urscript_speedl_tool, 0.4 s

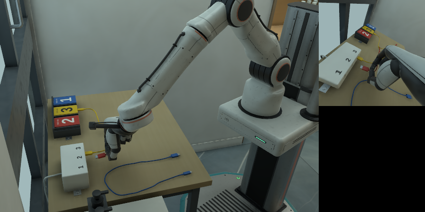R -146 720 842, -16 99 -4, -28 -1 96, 0, tips 24 57 155, 27 74 157, 9 64 89, -14 61 79, -31 60 72. Base. Camera 773, 2 52 85, 100 -4 0

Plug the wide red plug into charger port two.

speedl(in_tool([0.037, -0.018, 0.053, -0.07, 0.04, 0.09]), a=5)
rq_move(255)
set_thumb([0.000, 0.000, 0.000])
set_index([0.000, 0.000, 0.000])
set_middle([0.000, 0.000, 0.000])
set_ring([0.000, 0.000, 0.000])
set_little([0.000, 0.000, 0.000])
set_base([0.000, 0.000, 0.000])
